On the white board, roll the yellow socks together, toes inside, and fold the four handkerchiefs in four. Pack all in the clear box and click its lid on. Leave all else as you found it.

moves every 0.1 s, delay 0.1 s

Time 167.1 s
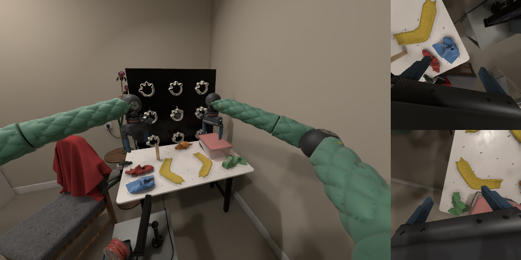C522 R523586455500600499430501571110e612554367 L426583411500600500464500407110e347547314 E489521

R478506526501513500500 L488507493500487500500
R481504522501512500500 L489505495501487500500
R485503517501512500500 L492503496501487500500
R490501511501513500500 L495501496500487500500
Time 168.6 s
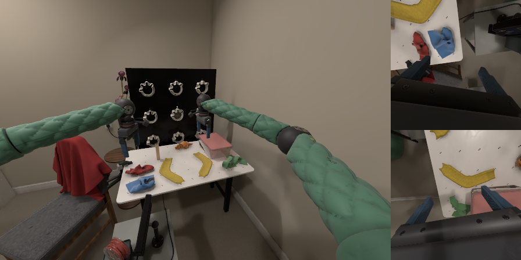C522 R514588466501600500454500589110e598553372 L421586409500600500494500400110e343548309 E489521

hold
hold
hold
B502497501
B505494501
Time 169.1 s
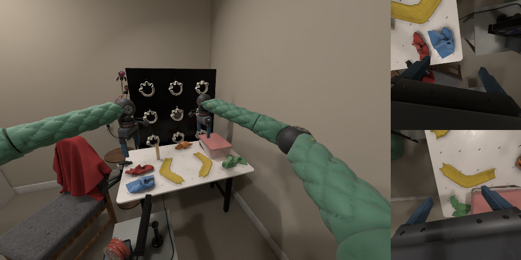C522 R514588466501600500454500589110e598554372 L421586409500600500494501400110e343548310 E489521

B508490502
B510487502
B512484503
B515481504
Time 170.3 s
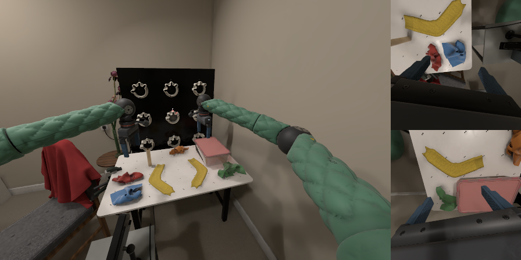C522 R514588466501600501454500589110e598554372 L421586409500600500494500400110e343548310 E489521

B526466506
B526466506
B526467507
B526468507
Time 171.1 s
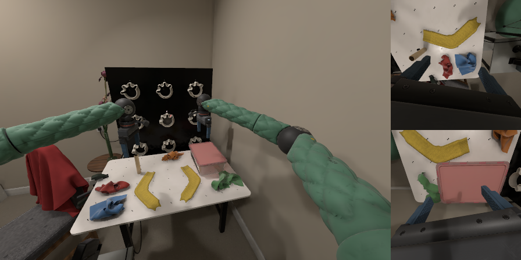C522 R514589466501600500454500589110e598553371 L421586409500600500494500400110e343548309 E489521

B518478504
B515480504
B512484503
B510487503
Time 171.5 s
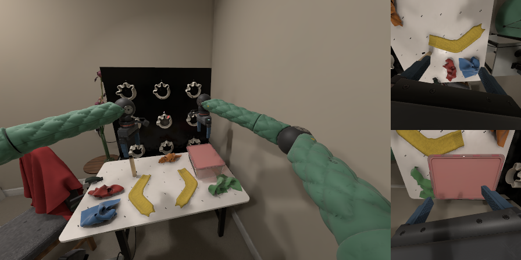C522 R514589466500600500454500589110e597553371 L421586409500600500494500400110e343548309 E489521

R499497498 B508491502
B505494501
hold
hold
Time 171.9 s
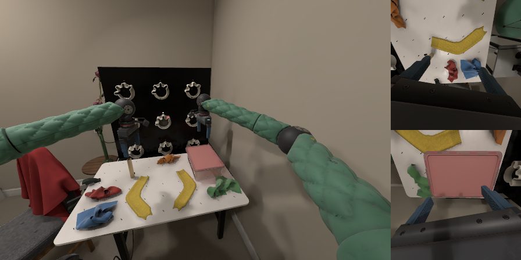C522 R514588466500600500454500589110e598553371 L421586409500600500494500400110e343548309 E489521

hold
hold
hold
hold
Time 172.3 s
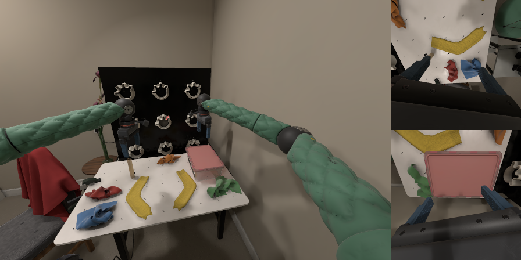C522 R514588466501600500454500589110e598553372 L421586409500600500494500400110e343548310 E489521

hold
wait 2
E509510
E528531
E548553
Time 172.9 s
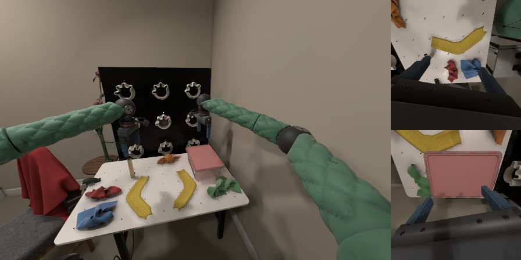C524 R521588466501600500457500590110e602553369 L427585412500600500491500400110e346547315 E490523

E555561
E543548
hold
hold
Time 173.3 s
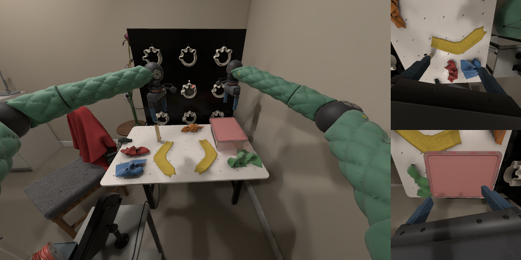C535 R563584461501600500473500596110e625549351 L460582424500600500473500404110e363543343 E501535

hold
hold
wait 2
L500503502500500500492
L500508505500501500483
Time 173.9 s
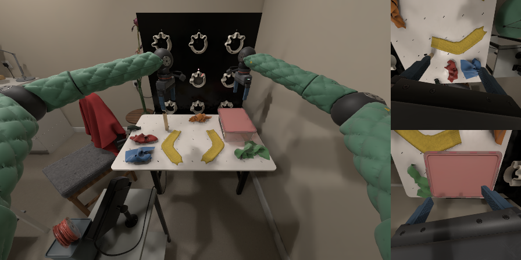C537 R568583460501600500475500597110e628548349 L465581426500600500471500404110e366543347 E502536

L500516511
L501523516500501500481
L501530520
L501536523500501500492
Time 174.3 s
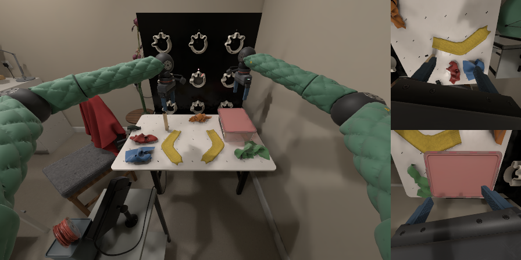C537 R568583460501600500475500597110e628548349 L465589431500600500470500405085e369548349 E502536

L501538524e520518512
L501541525501501500492
L500541524
L500541522501501500491
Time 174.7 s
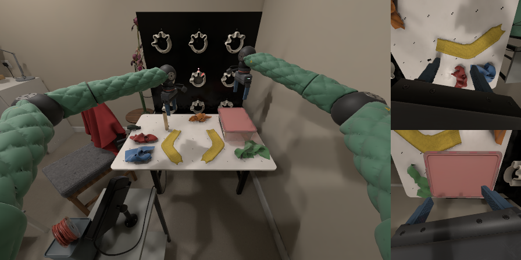C537 R568582460501600500475500597110e628548349 L465606443500600500468500405069e375553352 E502536

L499539517
L500535513e520518509
L499532509
R500498498 L499531506500500500496
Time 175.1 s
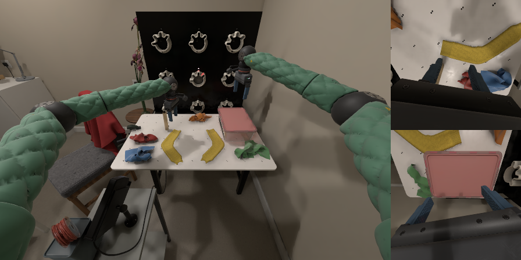C537 R568583460501600500475500597110e628548348 L465623449500600500468500405060e379561354 E502536

L499534504
L500533504
L499534504
L498532503501500500496e515518505
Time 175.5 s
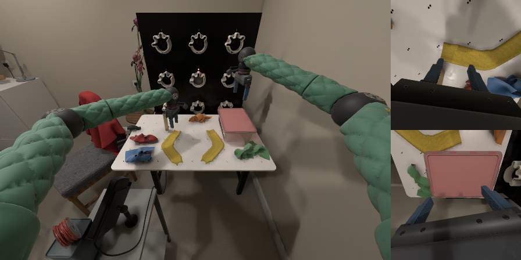C537 R568583460501600500475500597110e628548348 L464636451500600499468500405056e382569354 E502536

L498528502e515515505
L499523502
L500515501
L500511500
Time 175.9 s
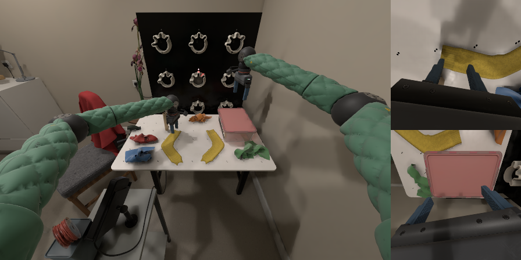C537 R568583460501600500475500597110e628548348 L464647452500600500468500405052e383573354 E502536

L500505499
hold
hold
hold
hold
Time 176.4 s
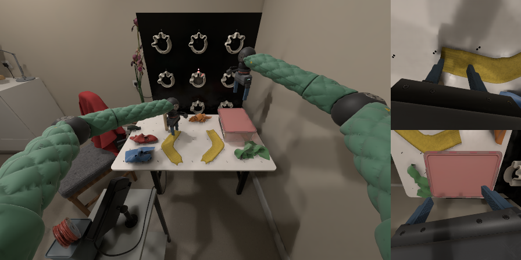C537 R568583460501600500475500597110e628548348 L464650452500600500468500405052e384574354 E502536

L500500499
L500502499
L500505499
L499506499
L499506499
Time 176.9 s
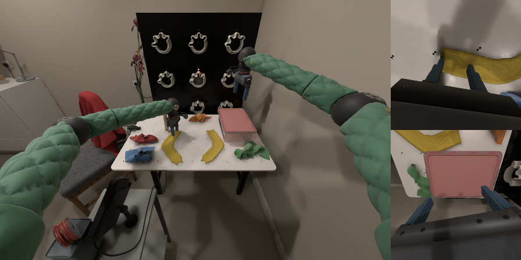C537 R568583460501600500475500597110e628548348 L464652452500600500468500405052e384575354 E502536

L500504499
L500501499
L500500499500500500497
hold
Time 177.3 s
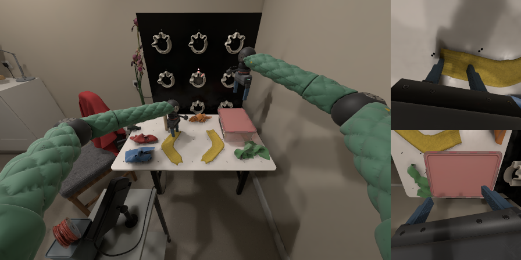C537 R568583460501600500475500597110e628548348 L464654452500600500468500405052e384576354 E502536

hold
hold
hold
hold
L499499499500500500494
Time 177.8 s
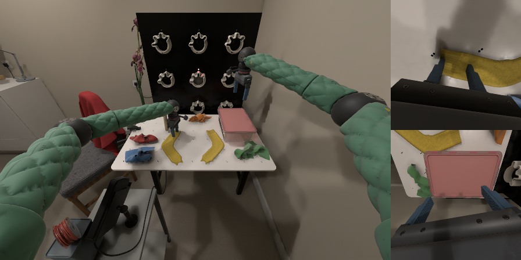C537 R568583460501600500475500597110e628548348 L464654453500600500468500405049e384576354 E502536

hold
hold
L500499499
L500499499500500500495
hold
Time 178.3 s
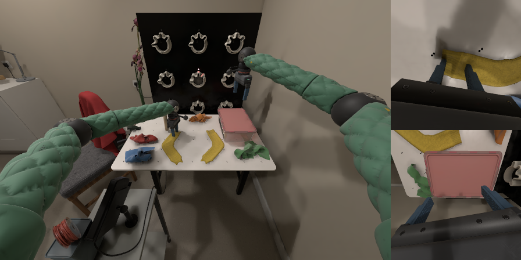C537 R568583460501600500475500597110e628548348 L464654453500600500468500405038e384576355 E502536

hold
hold
L500499499500500500494
hold
hold
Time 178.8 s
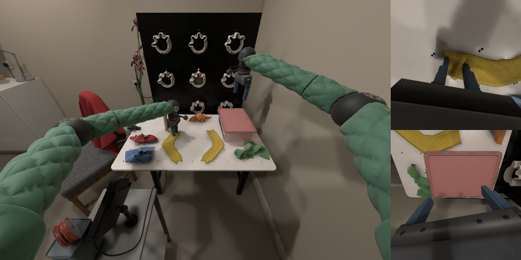C537 R568583460501600500475500597110e628548349 L464654453500600500468500405032e385576355 E502536

hold
L500499499500500500494
hold
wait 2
L499499499500500500495
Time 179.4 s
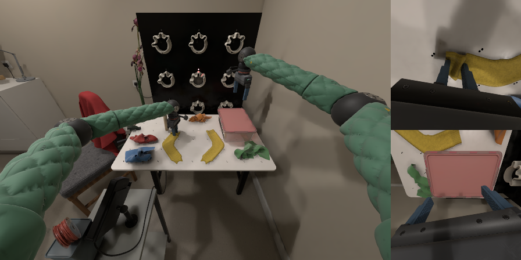C537 R568583460501600500475500597110e628548349 L464654453500600500468500405026e385576355 E502536

hold
hold
hold
L500499498500500500494
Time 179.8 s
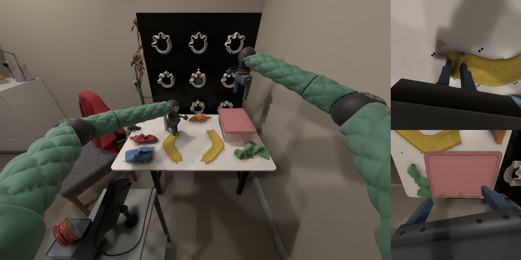C537 R568583460501600500475500597110e628548349 L464654453500600500468500405015e385576355 E502536

hold
L500499499
hold
L500499499500500500495
hold
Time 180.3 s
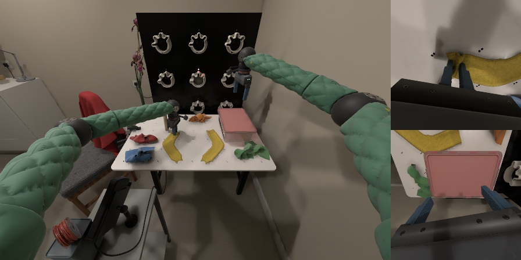C537 R568583460501600500475500597110e628548349 L464654453500600500468500405010e385576355 E502536

hold
hold
L500499499500500500497
L499499499500500500497
hold
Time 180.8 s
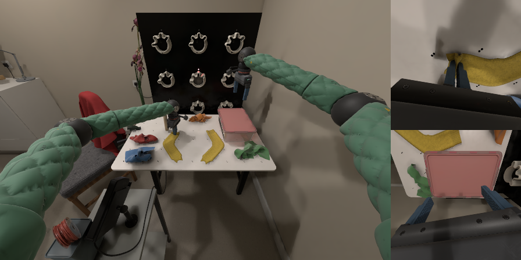C537 R568583460501600500475500597110e628548349 L464654453500600500468500405005e385576355 E502536

hold
L500499499501500500495
hold
L500499499500500500500
hold
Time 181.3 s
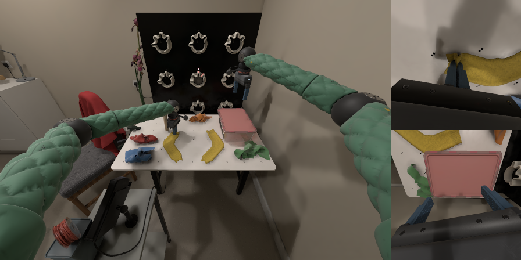C537 R568583460501600500475500597110e628548349 L464654453500600500468500405003e384576354 E502536

hold
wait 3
L500494497
L501488496
L501480494e505494504
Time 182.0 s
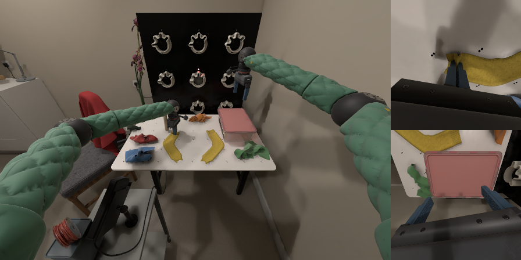C537 R568583460501600500475500597110e628548348 L464653452500600500468500405003e384575354 E502536

L502473492e504491504
L502468491e502489503
L503468489
L502467489500502500500
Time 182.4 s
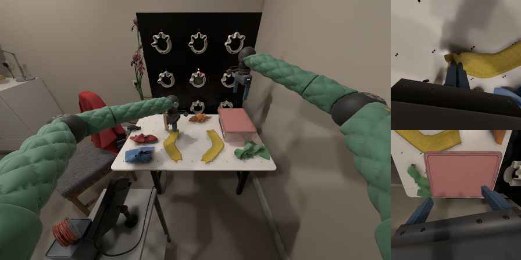C537 R568583460501600500475500597110e628548348 L465642449500600500468500405003e380569354 E502536

L503466487500503500500
L504463484499504500500
L505461482499504500500e500484502
L505459481500504500500
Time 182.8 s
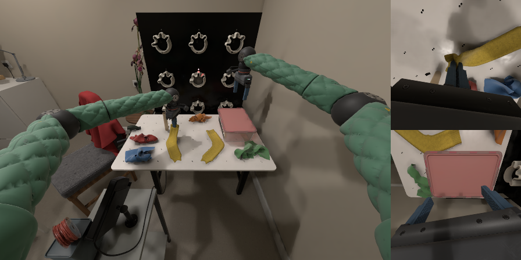C537 R568583460501600500475500597110e628548348 L466628444500600500464500407003e377563352 E502536

L506458480500504500500
L507458479499504500500
L507460481499504500500
L507463482500504500500
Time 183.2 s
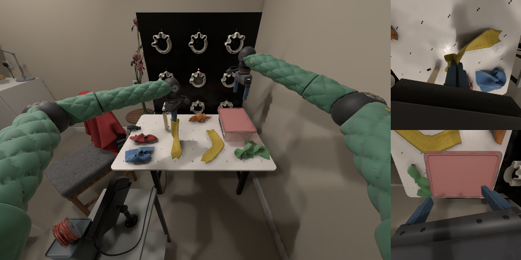C537 R568583460501600500475500597110e628548349 L469610435500600500458500409003e373556351 E502536

L507467483500505500500e503487502
L507470485500509500500
L508471486499514500500
L508473486499517500500
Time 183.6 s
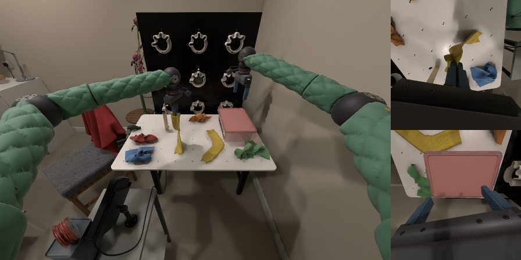C537 R568583460501600500475500597110e628548349 L472599430500600501450501414003e372550351 E502536

L508473487500518500500
L508474487500518501500
L509474488500517500500
L510475488500517500500
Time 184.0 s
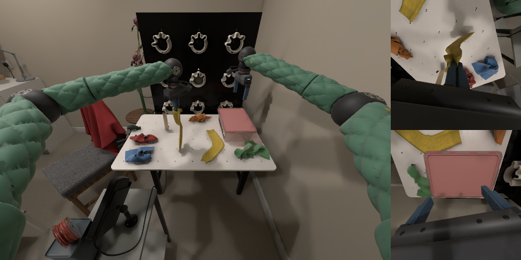C537 R568583460501600500475500597110e628548349 L475588425500600500430500429003e373546351 E502536

L509477488500517500500e511492506
L510478489500518500500e510491505
L509480490500518500500
L509484490500518500500
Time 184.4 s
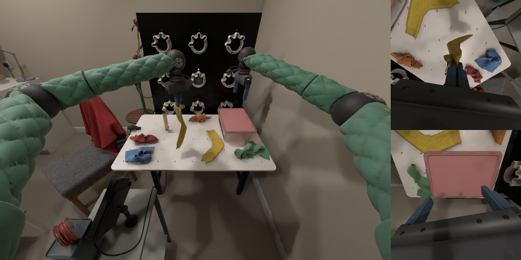C537 R568583460501600500475500597110e628548349 L479580421500600501415500448003e374541352 E502536

L510485490499518500500
L510489491499517500500
L511491492500517500500
L511493493500518500500
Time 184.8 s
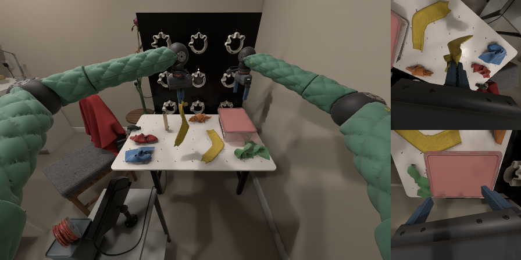C537 R568583460501600500475500597110e628548349 L483575418500600500404500471003e377540353 E502536

L511494493500518500500
L512496493500518500500
L513497493500518500500e514500507
L514497493500519500500
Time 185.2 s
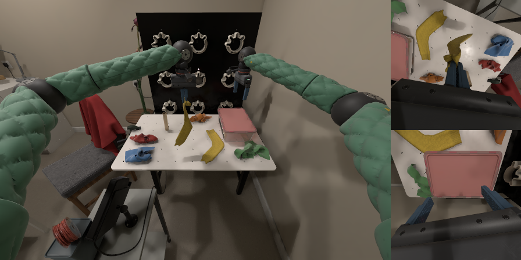C537 R568583460501600500475500597110e628548349 L488573415500600500400500496003e380540354 E502536

L515496493501519500500
L515496493501518500500
L515496493500518500500
L516497493500519500500
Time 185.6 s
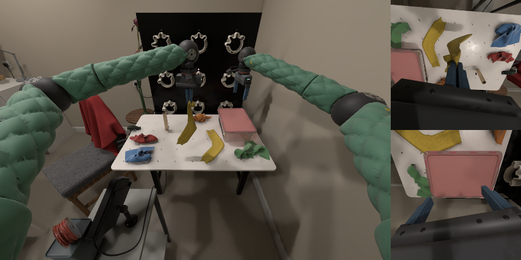C537 R568583460501600500475500597110e628548349 L494572413500600500403500522003e384539356 E502536

L516497493500518500500
L517497493500519500500
L517496493500519500500
L516497493500518500500e517502507
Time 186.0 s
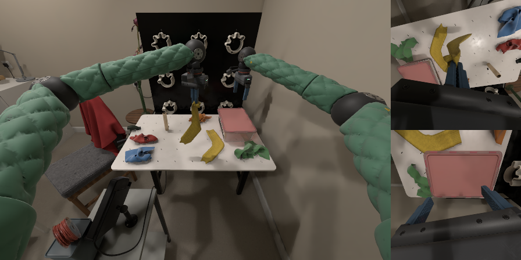C537 R568583460501600500475500597110e628548349 L503572410500600500414500550003e389539359 E502536

L515497494500518500500e516500506
L515497494500519499500
L515497494500518499500
L514497494500518500500
